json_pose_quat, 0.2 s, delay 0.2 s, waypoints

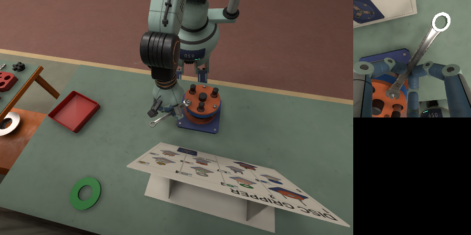R 518 -110 109, 5 4 -100, -83 -56 -6, 7, tips 0 -18 134, 6 5 134, -6 6 133. Base. Camera 817 -82 614, -48 -1 -88, 1 100 -2
{"arm": {"position": [0.518, -0.110, 0.109], "rotation": [0.030, -0.882, 0.470, -0.010], "gripper": 0.007, "thumb": [0.000, -0.018, 0.134], "index": [0.006, 0.005, 0.134], "middle": [-0.006, 0.006, 0.133]}, "base": [0.000, 0.000, 0.000]}

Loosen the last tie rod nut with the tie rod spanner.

{"arm": {"position": [0.527, -0.103, 0.109], "rotation": [0.031, -0.915, 0.403, -0.008], "gripper": 0.000, "thumb": [0.000, -0.010, 0.128], "index": [-0.004, -0.002, 0.125], "middle": [0.003, -0.002, 0.125]}}
